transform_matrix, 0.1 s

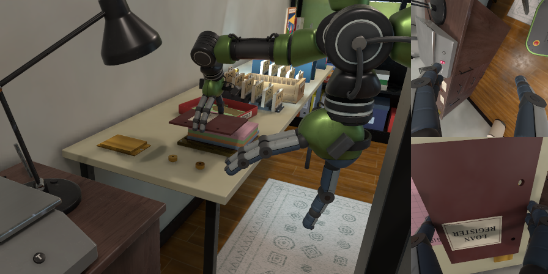R 357 -354 899, 4 10 -99, 36 93 11, 126, tips 0 -84 139, 12 84 140, -12 84 140. L 233 219 1014, 59 -1 -81, -81 0 -59, 126, tips 0 75 145, 12 -74 147, -12 -74 147. Base. Camera 306 674 1286, 6 -92 -39, -100 -8 3
right matrix: -0.932 0.360 0.037 0.357 0.361 0.927 0.103 -0.354 0.003 0.109 -0.994 0.899; gripper: 0.126; thumb: 0.000 -0.084 0.139; index: 0.012 0.084 0.140; middle: -0.012 0.084 0.140
left matrix: -0.005 -0.808 0.589 0.233 -1.000 -0.002 -0.012 0.219 0.011 -0.589 -0.808 1.014; gripper: 0.126; thumb: 0.000 0.075 0.145; index: 0.012 -0.074 0.147; middle: -0.012 -0.074 0.147
base: 0.000 0.000 0.000

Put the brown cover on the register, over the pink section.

right matrix: -0.932 0.360 0.034 0.332 0.362 0.928 0.094 -0.403 0.002 0.100 -0.995 0.897; thumb: 0.000 -0.073 0.144; index: 0.012 0.072 0.145; middle: -0.012 0.073 0.144
left matrix: -0.005 -0.808 0.589 0.233 -1.000 -0.002 -0.011 0.219 0.009 -0.589 -0.808 1.014
